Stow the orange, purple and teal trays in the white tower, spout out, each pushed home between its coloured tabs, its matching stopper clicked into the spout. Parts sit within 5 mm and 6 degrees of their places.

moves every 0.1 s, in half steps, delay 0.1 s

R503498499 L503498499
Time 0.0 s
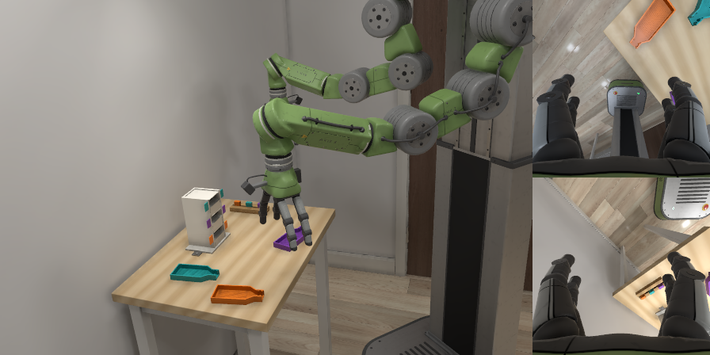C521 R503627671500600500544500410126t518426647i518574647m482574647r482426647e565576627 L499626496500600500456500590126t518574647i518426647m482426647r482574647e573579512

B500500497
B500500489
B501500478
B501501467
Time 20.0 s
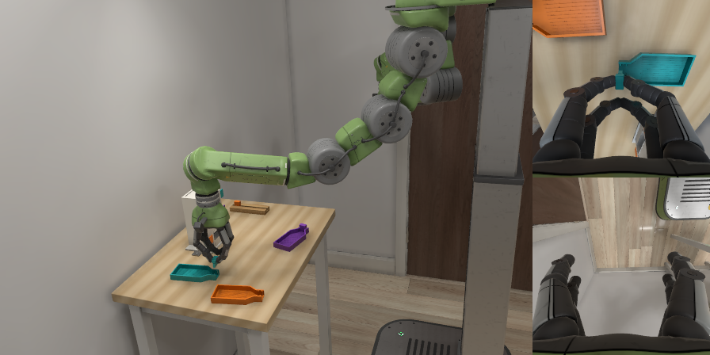C521 R610641727500600500462500408126t518426647i518574647m482574647r482426647e618591652 L452660529500600500403500526005t518508645i518487646m482496645r482504645e529602534

L500502496
hold
hold
hold
hold
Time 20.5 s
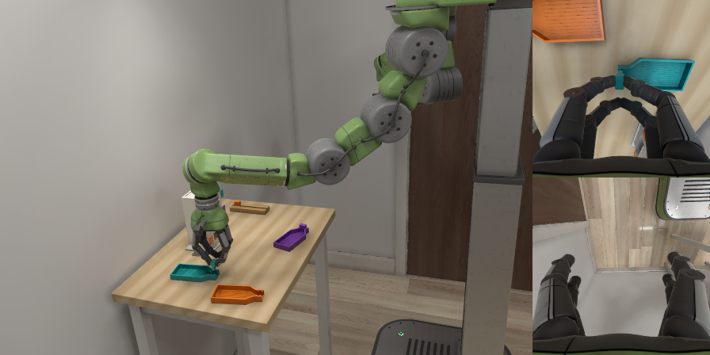C521 R610641727500600500462500408126t518426647i518574647m482574647r482426647e618591652 L452660529500600500403500526005t518508645i518487646m482496645r482504645e529602534

hold
L503498499
L503498502
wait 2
L501498498
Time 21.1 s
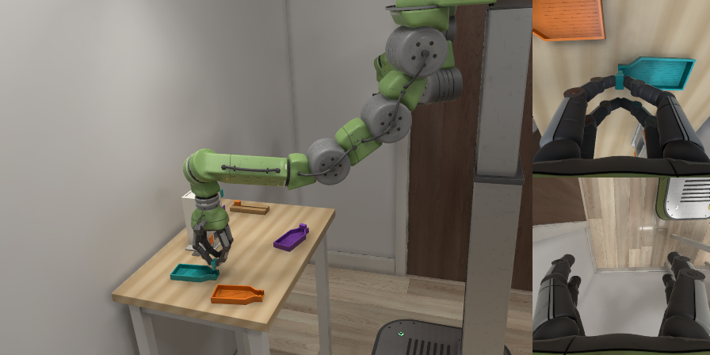C521 R610641727500600500462500408126t518426647i518574647m482574647r482426647e618591652 L452660529500600500403500526005t518508645i518487646m482496645r482504645e529602534

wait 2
L500502500500498500500
L497506501
L496510502500496500500
L496514502
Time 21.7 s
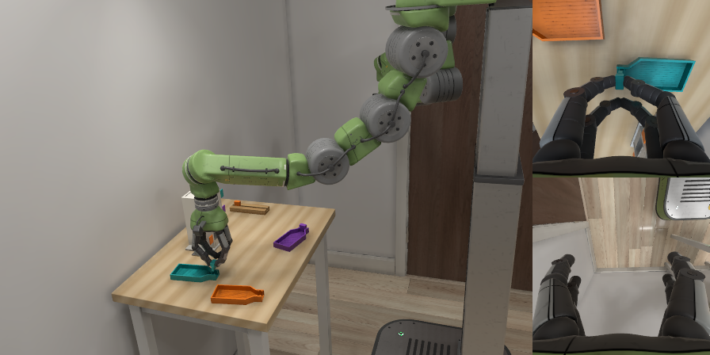C521 R610641727500600500462500408126t518426647i518574647m482574647r482426647e618591652 L451662529500600500403500524005t518508645i518487646m482496645r482504645e529602534

L497514501
L501514498
L503518499
L503522499
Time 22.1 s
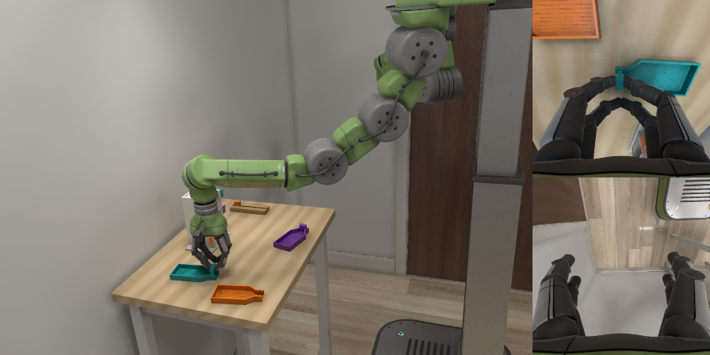C521 R610641727500600500462500408126t518426647i518574647m482574647r482426647e618591652 L451665529500600500403500524005t518508645i518487646m482496645r482504645e528602534

L505524499
L509528501
L509532501
L508534498i500550459
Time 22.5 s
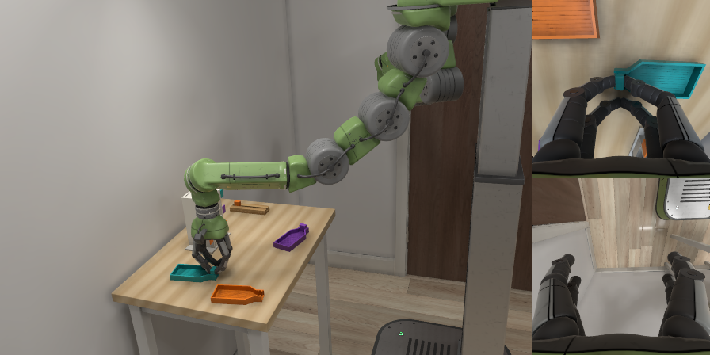C521 R610642728500600500462500408126t518426647i518574647m482574647r482426647e618591652 L451667530498600499403499524004t518507645i518487645m482496645r482504645e528602534

hold
hold
L508526498
L508518498
L505504499
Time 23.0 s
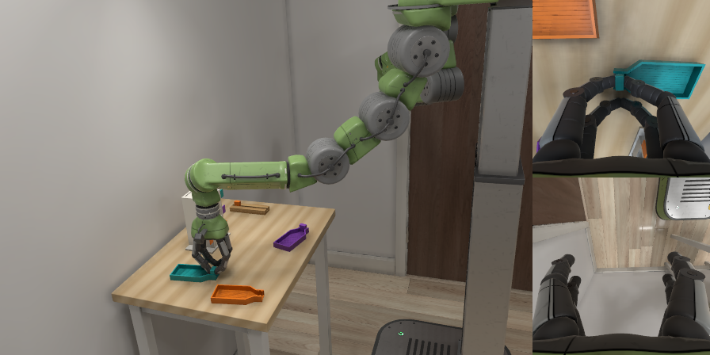C521 R610642728500600500462500408126t518426647i518574647m482574647r482426647e618591652 L451667530498600498403499524005t518507645i518487645m482496645r482504645e528602534

L503492499
L503486499
L502482497
L504486498
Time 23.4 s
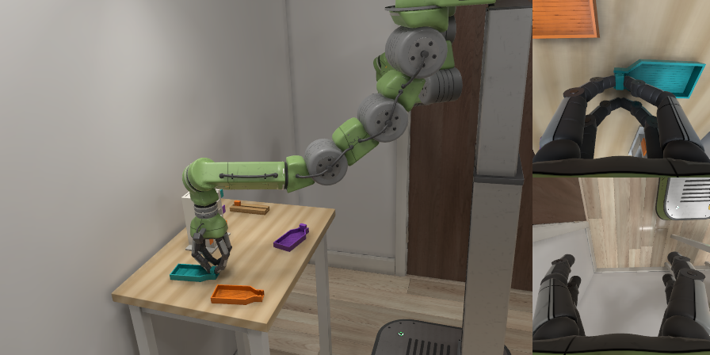C521 R609641727500600500462500408126t518426647i518574647m482574647r482426647e618591652 L451665529500600500403500524005t518508645i518487645m482496645r482504645e528602534

hold
hold
hold
hold
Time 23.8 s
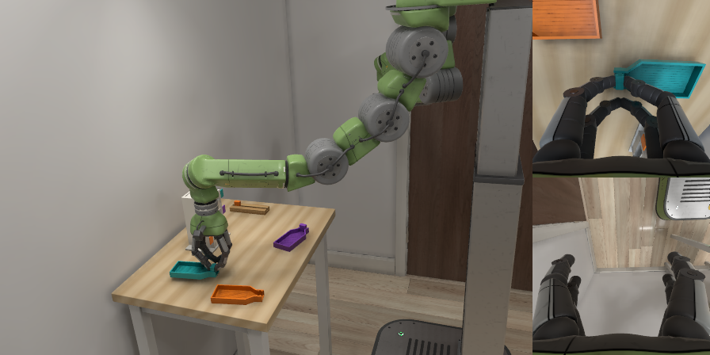C521 R610641727500600500462500408126t518426647i518574647m482574647r482426647e618591652 L451664529500600500403500524005t518508645i518487645m482496645r482504645e528602534

hold
hold
L503504499
L503508499t500471481i500542472m500538470r500462470
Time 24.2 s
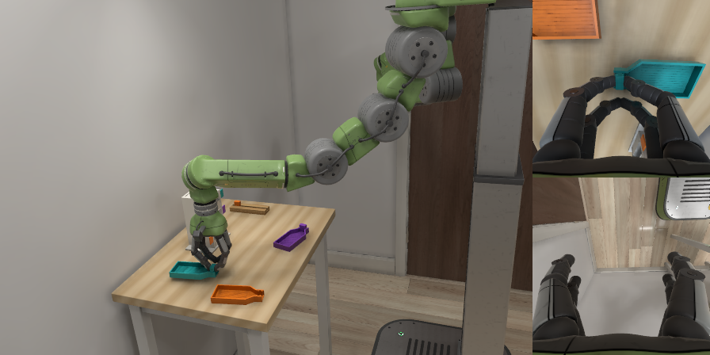C521 R610641727500600500462500408126t518426647i518574647m482574647r482426647e618591652 L451665529500600500403500524005t518508645i518487645m482496645r482504645e528602534

L503512499t500489495i500517493m500515492r500485492
L502510501t500501500i500500501m500500501r500500501
L500508500t500501500i500499500m500499500r500501500
Lt500501499i500499499m500499499r500501499
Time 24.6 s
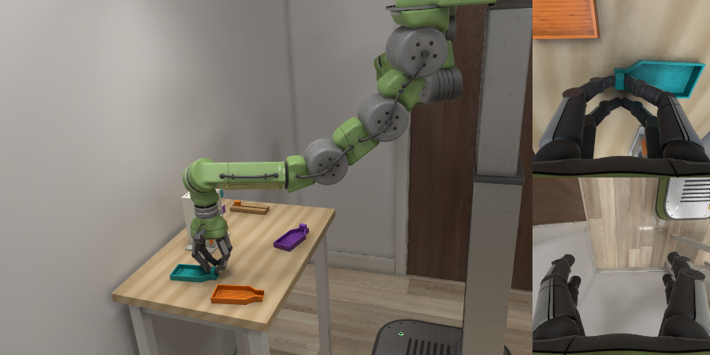C521 R610641727500600500462500408126t518426647i518574647m482574647r482426647e618591652 L451667530500600500403500524009t518510646i518485646m482493646r482507646e528602534

L503504499t500502499i500499499m500499499r500501499
Lt500506500i500495500m500494500r500506500
Lt500508501i500493501m500491501r500509501
Li500495501m500491501r500509501
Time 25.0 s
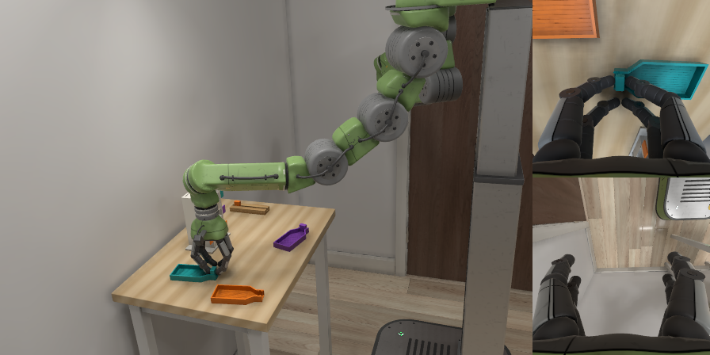C521 R610641727500600500462500408126t518426647i518574647m482574647r482426647e618591652 L451667530500600500403500524021t518517646i518480646m482487646r482513646e528602534

Lt500503501m500493501r500507501
L501492498t500502501m500495500r500505500
L503486499500498500500i500501500
L504476505500496500500m500498500r500502500
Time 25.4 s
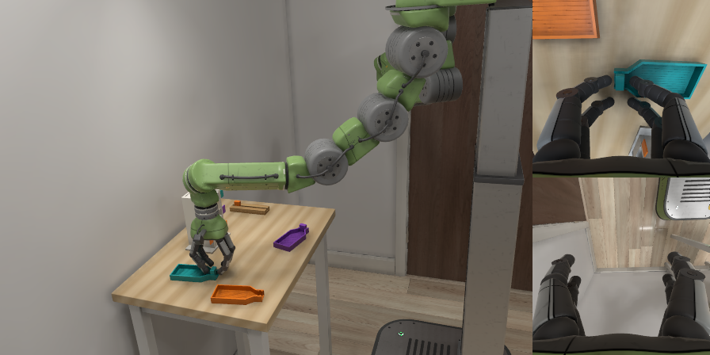C521 R610641727500600500462500408126t518426647i518574647m482574647r482426647e618591652 L451666529500600500403500523025t518519647i518479646m482481646r482519646e528602534

L507468511500494500500
L517468529503482499500
L528472550505466499500
L539480571507452500500
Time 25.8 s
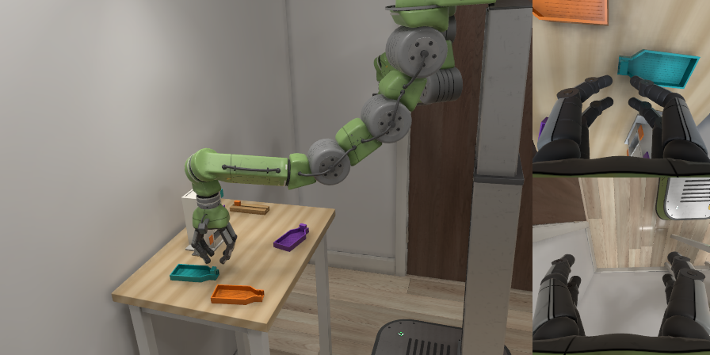C521 R610641727500600500462500408126t518426647i518574647m482574647r482426647e618591652 L454660536500600502400500509024t518520647i518480646m482480646r482519647e532604536

L546486586509444501500e542532528
L551490594510440499500e546534528
L552490595509438501500e547532526
L552490595510438503500
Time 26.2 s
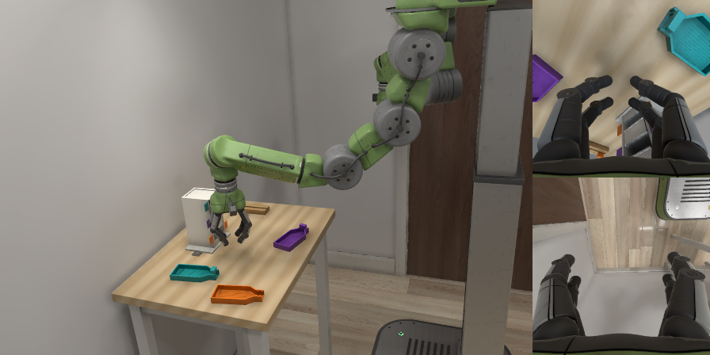C521 R610642727500600500462500408126t518426647i518574647m482574647r482426647e618592652 L466657558495600508408499460024t518520647i518480646m482480646r482519647e542611542

L552492595510438503500
L552492595510438503500
L551492597509438505500
L547490596509440505500
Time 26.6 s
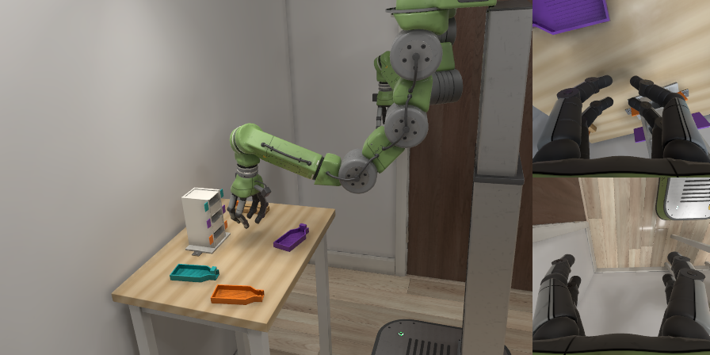C521 R610642727500600500462500408126t518426647i518574647m482574647r482426647e618592652 L476655577488599509432499427024t518520647i518480646m482480646r482519647e553616547

L539492594509444505500
L515494591506456506500
L488496589502470504500
L462496589502484501500
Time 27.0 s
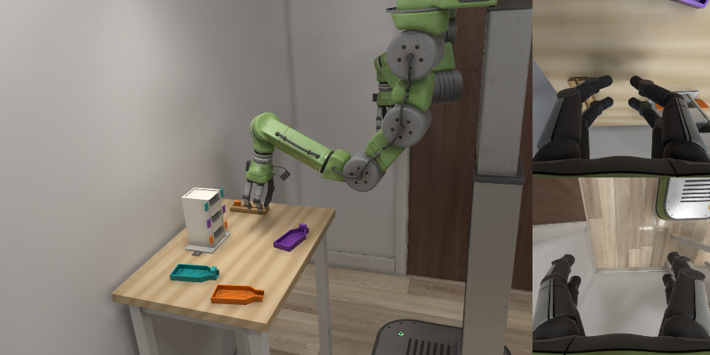C521 R610642727500600500462500408126t518426647i518574647m482574647r482426647e618592652 L479654598481598507459499409024t518520647i518480646m482480646r482519647e554616555

L444498585
L436498583
L436498583
L442496577
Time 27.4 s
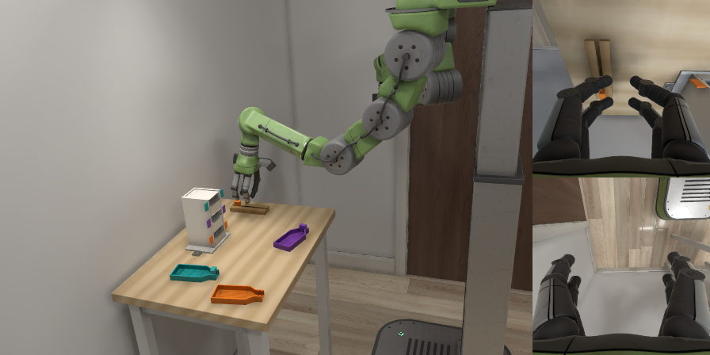C521 R610642728500600500462500408126t518426647i518574647m482574647r482426647e618592652 L466654617481598507462499408024t518520647i518480646m482480646r482519647e540606568

L449496565
L464496544
L479496523
L491498506
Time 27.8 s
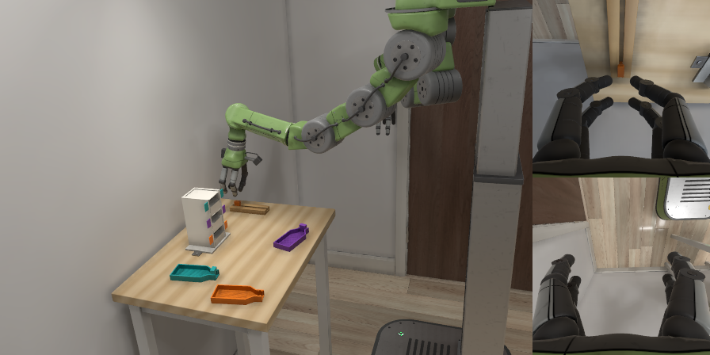C521 R610642728500600500462500408126t518426647i518574647m482574647r482426647e618592652 L458654628481598507462499408024t518520647i518480646m482480646r482519647e531595576

hold
L500498496502500501500
hold
hold
